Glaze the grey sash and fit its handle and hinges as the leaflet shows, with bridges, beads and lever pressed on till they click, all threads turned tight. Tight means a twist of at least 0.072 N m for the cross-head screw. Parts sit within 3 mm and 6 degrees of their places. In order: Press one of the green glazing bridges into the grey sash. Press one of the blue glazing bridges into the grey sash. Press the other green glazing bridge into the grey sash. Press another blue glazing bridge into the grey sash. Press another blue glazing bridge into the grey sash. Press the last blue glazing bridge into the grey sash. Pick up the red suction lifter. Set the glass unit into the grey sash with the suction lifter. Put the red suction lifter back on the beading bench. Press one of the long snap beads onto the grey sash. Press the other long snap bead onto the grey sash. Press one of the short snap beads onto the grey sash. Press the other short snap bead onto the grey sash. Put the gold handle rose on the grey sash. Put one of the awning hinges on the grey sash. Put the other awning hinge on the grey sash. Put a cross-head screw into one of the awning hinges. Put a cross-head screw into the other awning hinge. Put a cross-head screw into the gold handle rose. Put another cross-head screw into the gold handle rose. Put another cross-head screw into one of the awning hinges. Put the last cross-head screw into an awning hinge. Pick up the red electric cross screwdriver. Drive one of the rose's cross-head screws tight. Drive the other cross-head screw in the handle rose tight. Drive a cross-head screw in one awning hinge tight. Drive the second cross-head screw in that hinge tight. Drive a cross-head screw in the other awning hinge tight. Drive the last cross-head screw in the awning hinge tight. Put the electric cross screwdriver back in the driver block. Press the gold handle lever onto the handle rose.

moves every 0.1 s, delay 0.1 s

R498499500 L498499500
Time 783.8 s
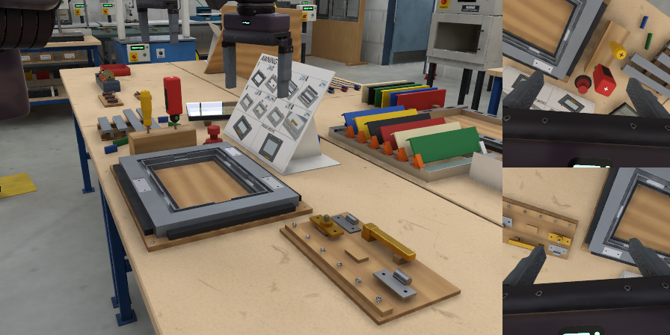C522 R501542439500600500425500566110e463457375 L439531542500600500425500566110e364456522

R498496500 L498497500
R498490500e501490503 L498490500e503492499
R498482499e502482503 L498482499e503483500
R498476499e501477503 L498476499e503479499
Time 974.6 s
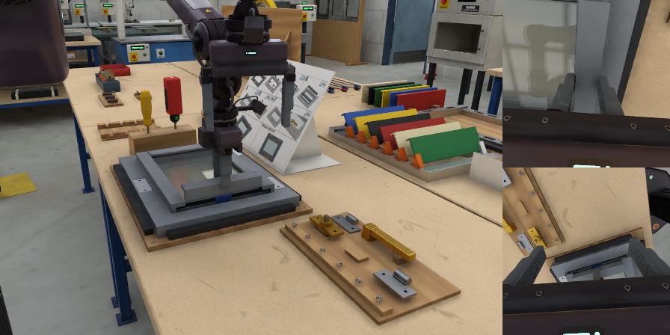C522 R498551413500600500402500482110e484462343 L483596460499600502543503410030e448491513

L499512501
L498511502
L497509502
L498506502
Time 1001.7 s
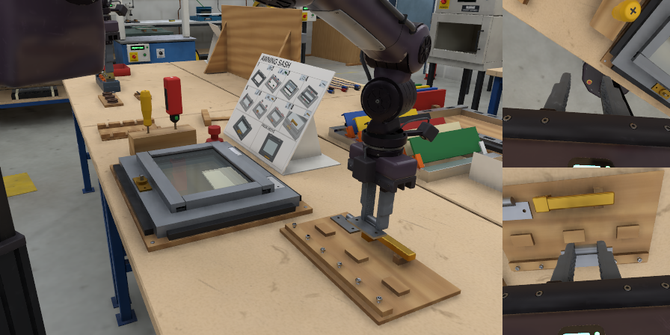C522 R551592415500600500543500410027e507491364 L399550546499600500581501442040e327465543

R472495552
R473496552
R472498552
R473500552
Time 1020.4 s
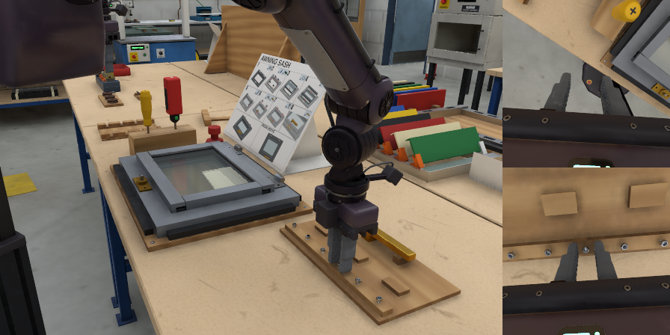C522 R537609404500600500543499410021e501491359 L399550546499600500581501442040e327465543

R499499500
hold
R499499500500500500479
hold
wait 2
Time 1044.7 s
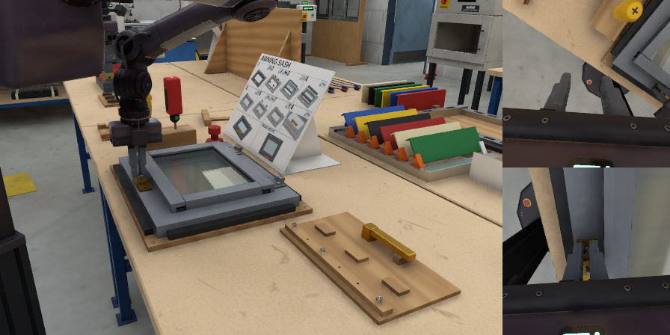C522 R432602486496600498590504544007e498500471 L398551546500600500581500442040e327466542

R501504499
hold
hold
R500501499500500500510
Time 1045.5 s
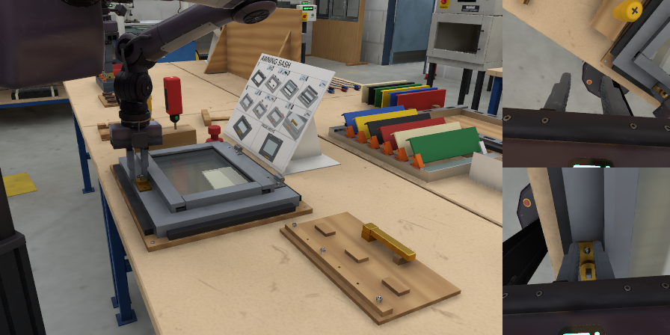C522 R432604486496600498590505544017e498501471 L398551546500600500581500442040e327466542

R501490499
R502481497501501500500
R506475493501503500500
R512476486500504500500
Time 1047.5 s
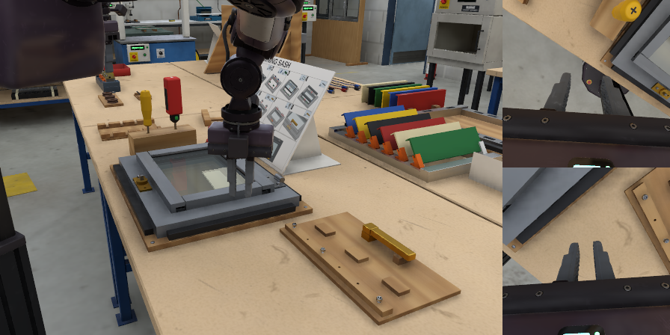C522 R497588427498600501599502486018e503493360 L399550546500600500581500442040e327465542

R545503458500511499500e468494478
R545503458499511499500e477498485
R545504459499511499500e485501491
R544505458500511499500e491500496
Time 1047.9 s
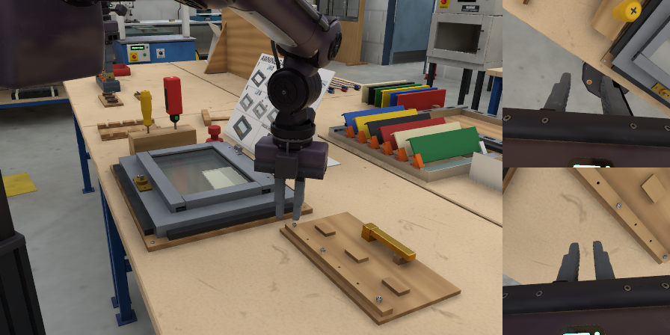C522 R518589409499600501595501470018e487491349 L399550546500600500581500442040e327465542

R544505458500511499500e497500499
R543505458499511499500e504500502
R541505461499511499500e509501505
R535505467500509499500e511501506
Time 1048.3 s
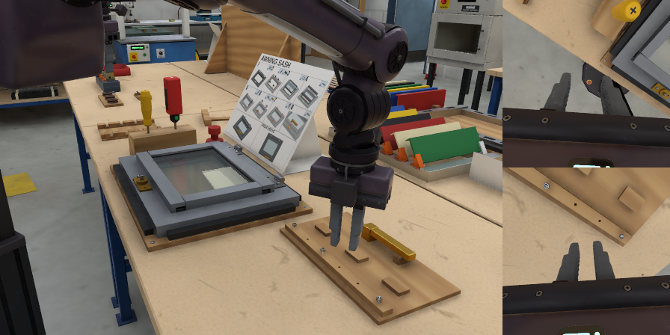C522 R538592390499600500589501454018e486491348 L399550546500600500581501442040e327465542

R525505476500507499500e509502505
R514512486499506499500
R505523494499504499500
R500526498500502499500
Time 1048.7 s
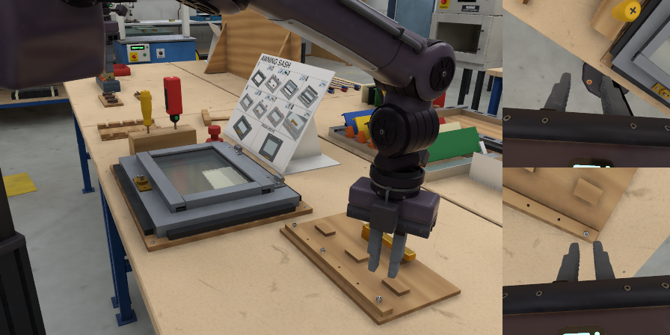C522 R548597381500600500583500444018e490492350 L399550546499600500581501442040e327466542

R499523500
R499514501
hold
R498500499
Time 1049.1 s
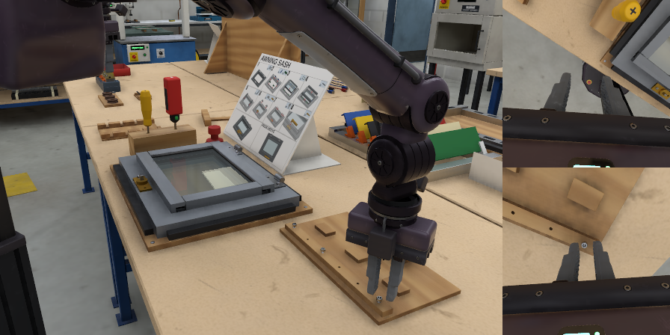C522 R548606381500600500583500444018e494493353 L399550546499600500581501442040e327466542

R498499499
R498499500500500500503
R498501501
R498505502
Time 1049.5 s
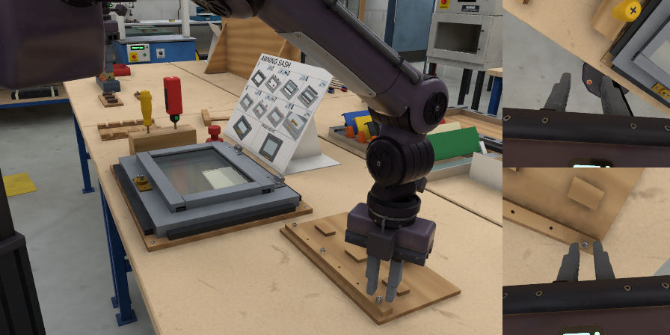C522 R548606381500600500583500444018e494493353 L399550546499600500581501442040e327466542

R498506502499501500500
R498506501
R499504500500500500500
hold
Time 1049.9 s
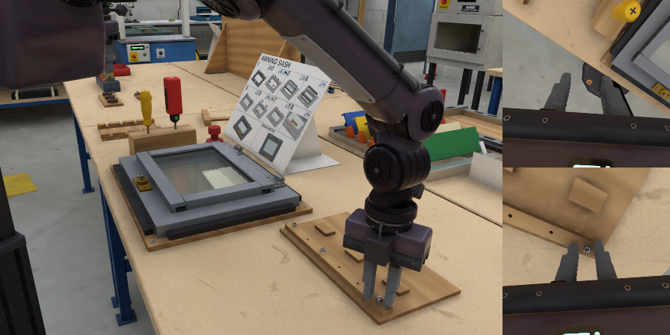C522 R547609382500600499582500443021e496493354 L399550546499600500581501442040e327466542

hold
R498499499500500500479
hold
hold
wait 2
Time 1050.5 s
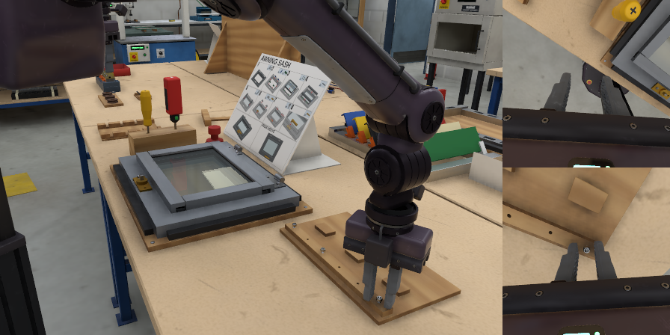C522 R548609382500600500582500443019e496493355 L399550546499600500581501442040e327466542

hold
hold
R499492500e495502497
R499482500e492501494
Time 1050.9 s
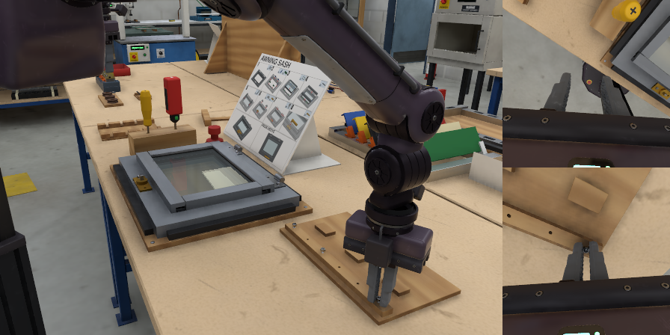C522 R548609382500600500582500443008e496493355 L399550546499600500581501442040e327466542

R495473502500498500500e487497491
R489467506500495500500e486496490
R481472515500492500500e486496491
R469485524500488500500e490496494
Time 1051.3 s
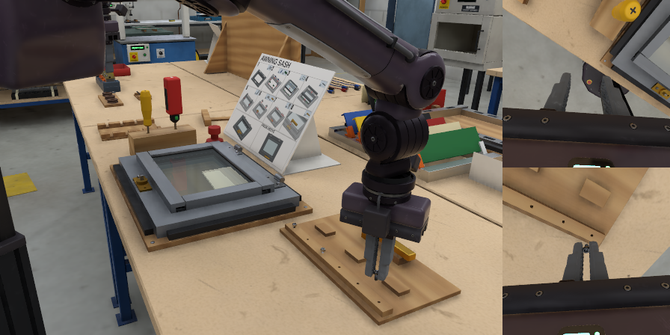C522 R545597384500600500585500447008e490492350 L399550546499600500581501442040e327465542

R460494533500487500500e492499496
R453498539500488500500e496500499
R450499541500489501500e502499500
R449499541500489501500e508500503
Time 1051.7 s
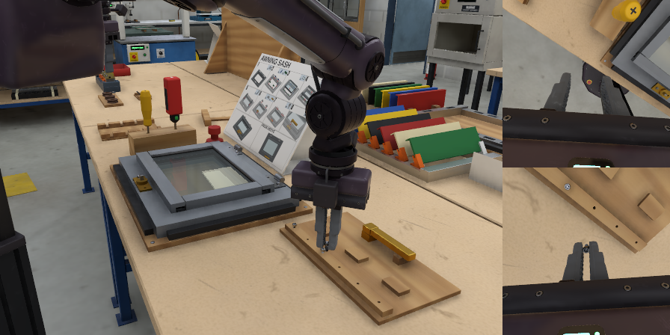C522 R527595399501600499593499464008e486491348 L399550546499600500581501442040e327465542

R448500541501487500500e513500508
R449500542501485500500e522501514
R449499541500485501500e534503522
R451499542500486500500e545503535
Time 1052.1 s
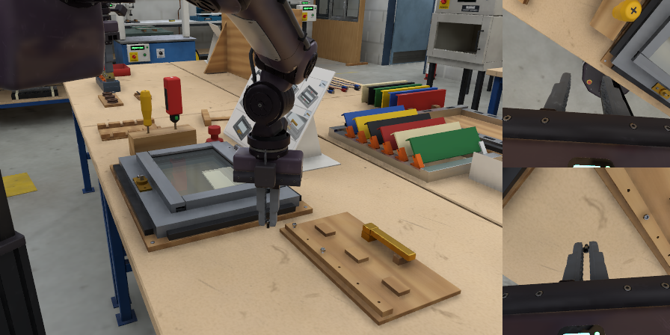C522 R504595418500600500599500485008e491492351 L399550546500600500581501442040e327466542

R451500539500487500500e551503549
R453499538501488500500
R453500537501487501500
R456499536500486501500
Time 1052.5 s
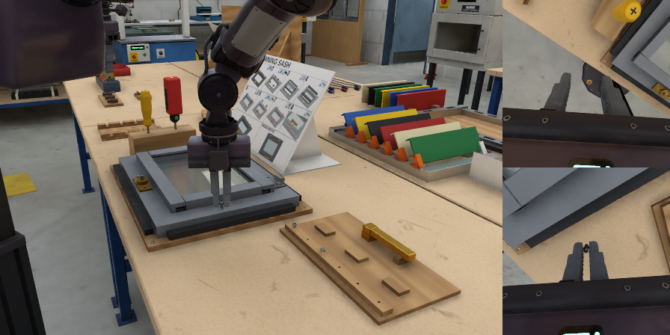C522 R483595435501600500600499505008e513493372 L399550546499600500581501442040e327465542

R457499535500486500500
R457499535500488500500
R457499534500490500500
R455499536500491500500
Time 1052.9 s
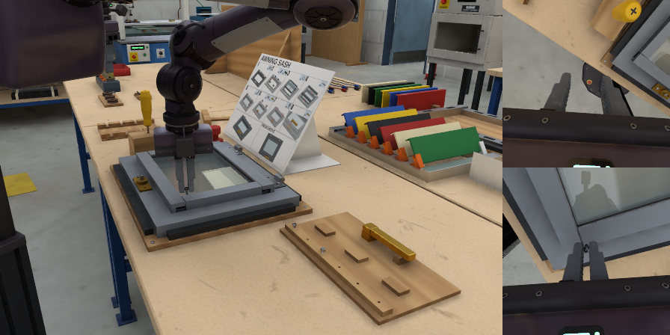C522 R464595451500600500597500525008e525500413 L399550546499600500581501442040e327465542

R451500538500490501500
R454499536501489501500e468503574
R462499529501490500500e469489561
R475503520500493500500e474485542
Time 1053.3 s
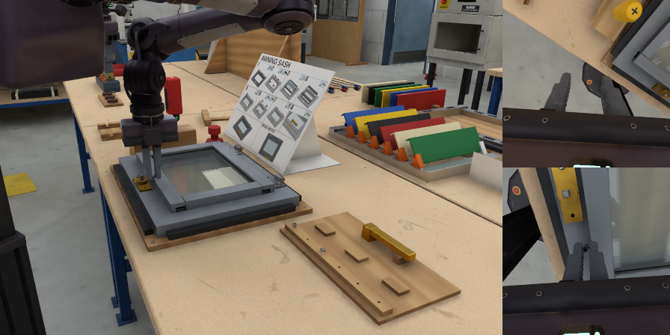C522 R444595467500600500592500539008e514505451 L398551546500600500581500442040e327466542

R486509511e483489524
R494509504501499501500e491493511
Re498497502
hold
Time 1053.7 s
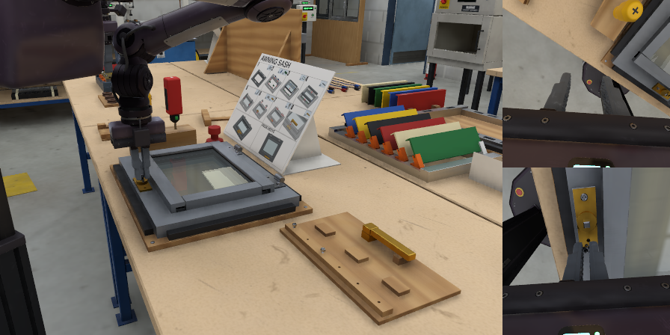C522 R438598472500600500590500543008e505500464 L398551546500600500581500442040e327465542

hold
hold
hold
hold
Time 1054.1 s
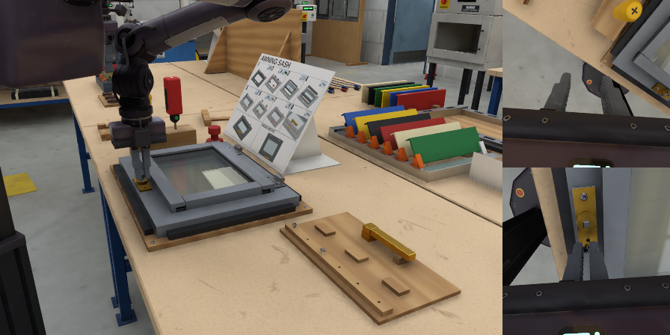C522 R438598472500600500590500543008e505500464 L398551546500600500581500442040e327465542

R501500498
R502500497
hold
hold
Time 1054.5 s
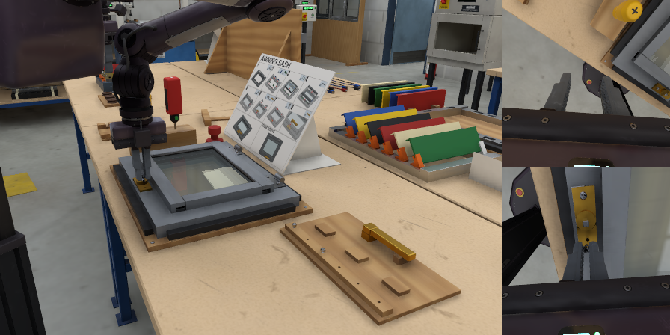C522 R439598472500600500590500543008e506500464 L398551546500600500581500442040e327465542

hold
R500500499
R500502501
R500504501
R500504500499500500500
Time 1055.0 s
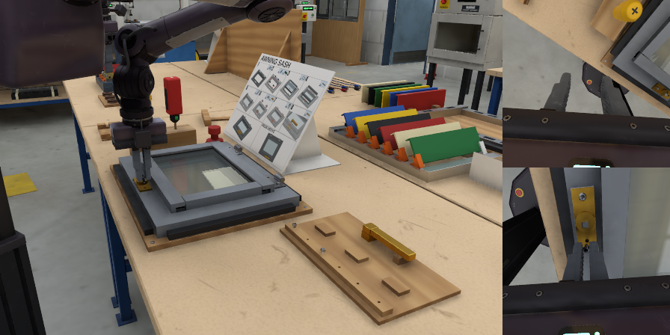C522 R438599472500600500590500543008e506500464 L398551546500600500581500442040e327465542

R500505500
R500505499
R500505498
R500505498
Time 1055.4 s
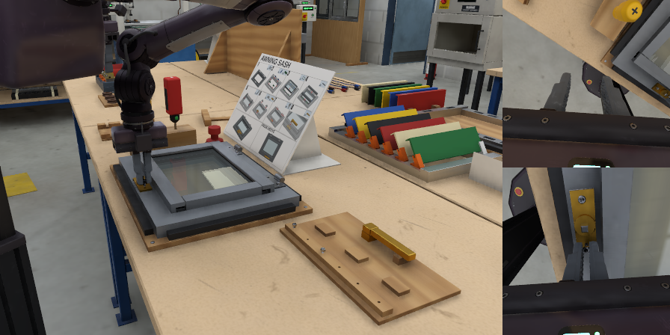C522 R438601472500600499590501543008e505502464 L398551546500600500581500442040e327465542

R500505499
R500505499
R500504498
R500503498
